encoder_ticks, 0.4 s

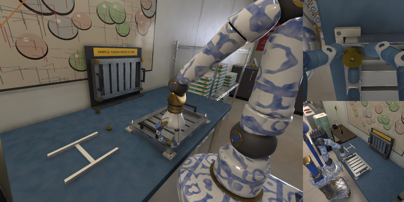R joints 43 -5 50 144 7 40 33, 305 39 921, -1 1 -100, 85 -53 -1, 34, tips 0 -24 146, 21 13 147, -22 13 146. Torso joints 503. Base. Camera 73 455 1301, 59 -70 -39, -74 -66 7
2538,1990,2617,3689,2125,2498,2428,34,0,-24,146,21,13,147,-22,13,146,503,0,0,2048

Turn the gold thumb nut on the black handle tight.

2457,1998,2539,3690,2109,2495,1845,34,0,-25,146,21,13,147,-22,13,146,503,0,0,2048
